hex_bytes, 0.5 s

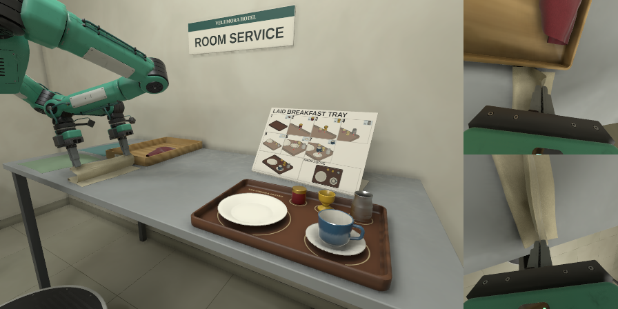R -584 265 870, 23 96 -14, 83 -27 -49, 2. L -470 267 1044, 23 96 -14, 83 -27 -48, 2. Base. Camera 335, 0 25 97, 100 0 0

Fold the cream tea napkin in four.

8067CD789826805801FFF8077C879E828805800FFF800800800
